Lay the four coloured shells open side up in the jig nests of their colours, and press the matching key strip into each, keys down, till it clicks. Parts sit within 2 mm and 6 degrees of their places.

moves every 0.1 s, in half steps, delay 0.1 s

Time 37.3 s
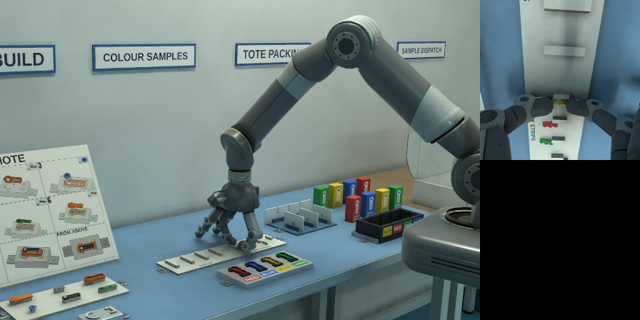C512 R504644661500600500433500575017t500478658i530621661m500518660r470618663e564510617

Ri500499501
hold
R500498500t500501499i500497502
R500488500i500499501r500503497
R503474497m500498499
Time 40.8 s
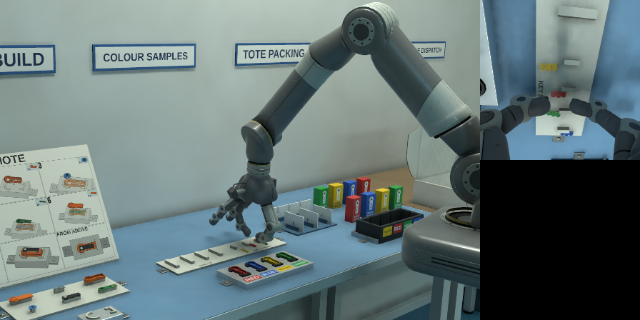C512 R514641666496600504431495572025t500475658i530625657m500523660r470625657e571503619

R500516500
R500512500
R500508500
hold
hold
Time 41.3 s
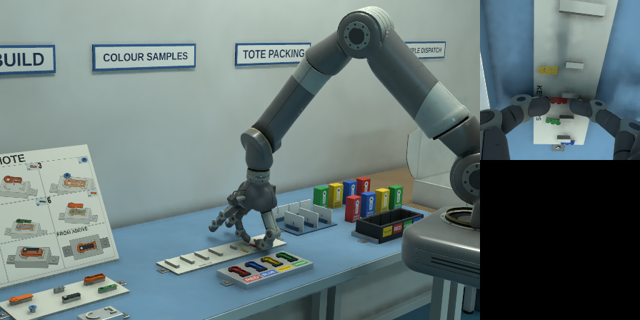C512 R514644666496600504431495572025t500475658i530625657m500523660r470625657e570504619

Rt500505500m500495500
hold
Rt500505500
Rt500504500m500495500
Rt500498500m500499500
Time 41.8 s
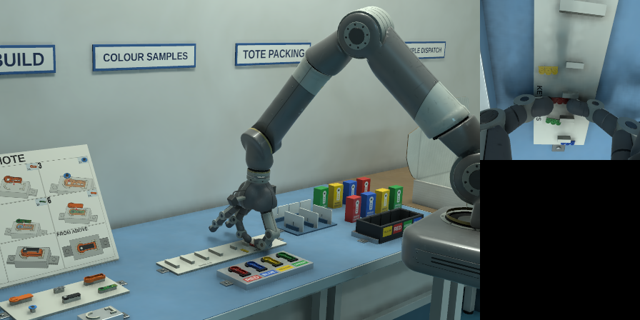C512 R514644666496600504431495572017t500479658i530625657m500519660r470625657e570504619

Rt500499499i500497503m500498499r500498502
Ri500495505r500497503
Rt500501499i500494505m500497499r500496503
Rr500497503
Ri500498501r500497502
Ri500497502r500496503
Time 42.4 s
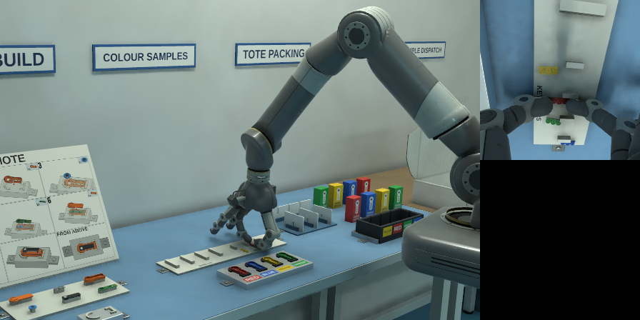C512 R514644666496600504431495572017t500478657i530618662m500518660r470621660e570504619

R500492500
R499478497r500497502
R498466485
R495460461499500497500
R492464432497502497500
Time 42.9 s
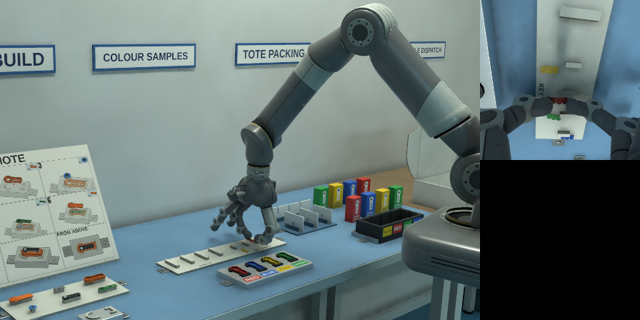C512 R514639664496600503431495572017t500478658i530616664m500518660r470616664e573501616

R486476410497502497500
R486488399497502495500
R485494395495502494500
R487500395495502496500
R487502395495502496500
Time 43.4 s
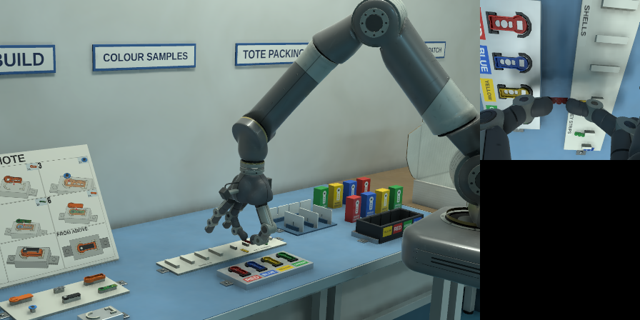C512 R510634640499600501432499573017t500478658i530616664m500518660r470616664e574497605

R487502402495500496500
R488504412495500496500
R492508432497502497500
R493510454
R495508475498500499500
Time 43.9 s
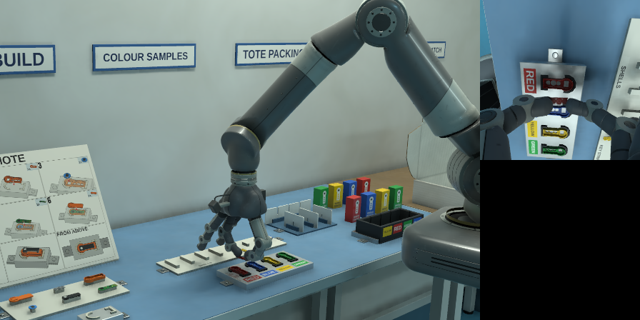C512 R507635614503600497433504574017t500478658i530616664m500518660r470616664e573498595

R499504491
hold
hold
hold
R499508502
